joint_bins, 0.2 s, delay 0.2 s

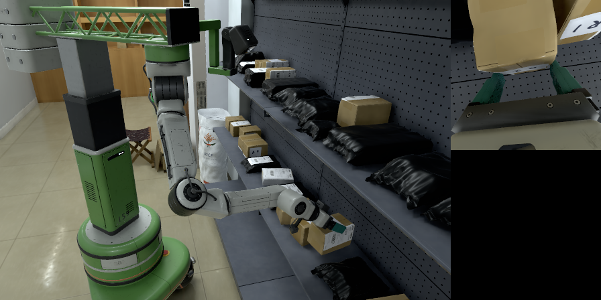R joints 51 50 -109 98 40 -26 8, 883 185 154, 47 67 -58, -82 57 0, 84. Torso joints 424. Camera 1021 -780 867, -47 77 -43, 85 52 0

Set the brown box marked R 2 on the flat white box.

128 106 131 144 94 103 147 216 128
